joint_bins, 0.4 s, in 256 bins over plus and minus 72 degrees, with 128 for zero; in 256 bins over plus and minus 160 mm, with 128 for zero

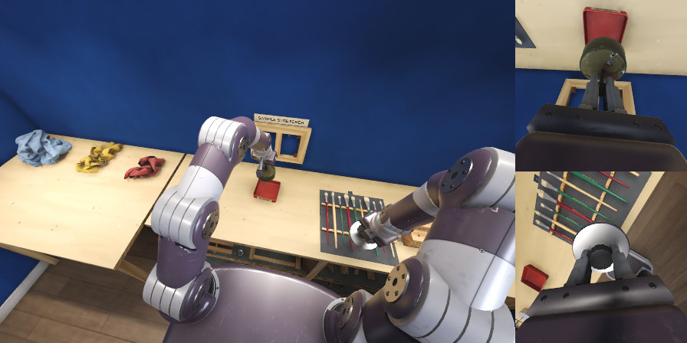R joints 21 11 32 123 -3 0 -146, 361 -305 975, 24 -9 -97, -78 -62 -13, 38. L joints -10 35 25 76 1 22 0, 597 98 997, 37 -7 -93, 17 99 0, 15. Torso joints 771. Base. Head 12 50. Camera 19 16 1643, 63 13 -77, 21 -98 0

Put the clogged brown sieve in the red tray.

128 128 128 128 128 128 128 1 128 130 129 128 128 126 127 0 128 128 128 128 128 128
